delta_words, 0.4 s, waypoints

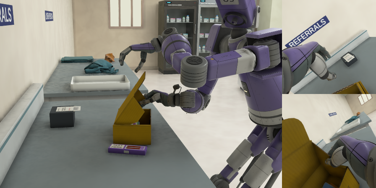R -1 386 1445, -94 30 -18, -24 -19 95, 0, tips 14 38 124, 20 53 126, 4 50 123, -12 46 120. L -50 212 1405, -46 89 2, 89 46 -1, 55, tips 15 -12 125, 21 -82 126, 4 -82 125, -12 -82 121. Base. Camera 1311, 0 24 97, 100 0 0

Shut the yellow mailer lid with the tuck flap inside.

R down 4 near 3 tipaway 1 ccw 1 tipright 1t497520492i500484493m500498499r500500500 L right 38 down 37 away 12 tipnear 1 cw 1t500500500i499499499m500500499 B500500500
